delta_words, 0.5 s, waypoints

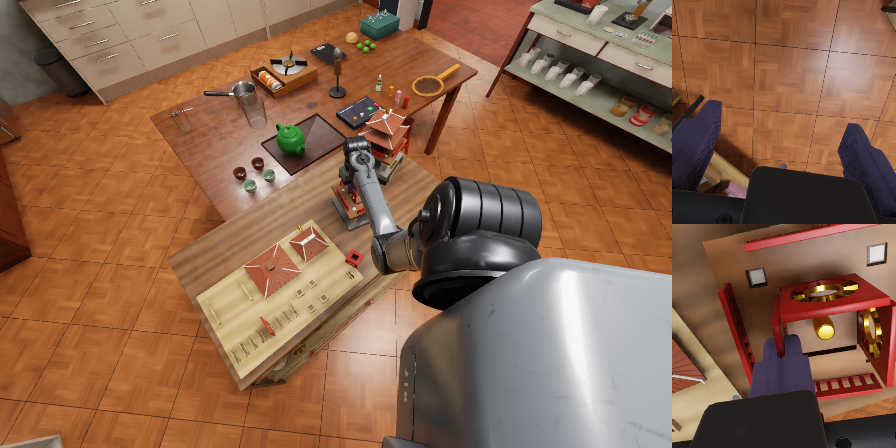R 62 809 617, 0 100 0, 91 0 43, 4. L -244 745 -510, 0 100 0, 18 0 98, 94. Base. Head -80 60. Camera 1773, 0 87 50, 100 0 0

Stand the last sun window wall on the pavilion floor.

R right 1 down 1 tipaway 0 open 15 L right 0 B500500500 E501500
